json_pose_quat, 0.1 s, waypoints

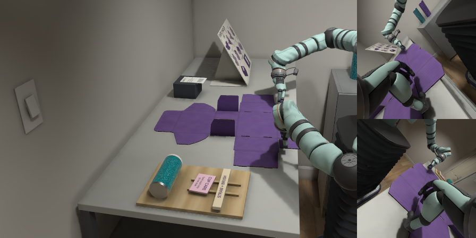R 391 -249 18, -1 14 -99, -4 99 14, 30, tips 13 10 91, 13 69 91, 5 37 63. L 378 95 17, 1 -14 -99, -4 99 -14, 31, tips 13 -10 91, 13 -69 91, 5 -37 62. Base. Camera 435 1306 666, 23 -88 -42, -97 -23 -5
{"right": {"position": [0.391, -0.249, 0.018], "rotation": [0.003, 0.020, -0.997, -0.070], "gripper": 0.030, "thumb": [0.013, 0.010, 0.091], "index": [0.013, 0.069, 0.091], "middle": [0.005, 0.037, 0.063]}, "left": {"position": [0.378, 0.095, 0.017], "rotation": [0.001, -0.019, 0.997, -0.069], "gripper": 0.031, "thumb": [0.013, -0.010, 0.091], "index": [0.013, -0.069, 0.091], "middle": [0.005, -0.037, 0.062]}, "base": [0.000, 0.000, 0.000]}

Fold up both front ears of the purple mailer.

{"right": {"position": [0.392, -0.245, 0.002], "rotation": [0.003, 0.017, -0.997, -0.073], "gripper": 0.031, "index": [0.012, 0.069, 0.091], "middle": [0.005, 0.036, 0.063]}, "left": {"position": [0.379, 0.090, 0.002], "rotation": [-0.002, -0.020, 0.997, -0.070], "thumb": [0.013, -0.009, 0.090], "middle": [0.006, -0.037, 0.063]}}
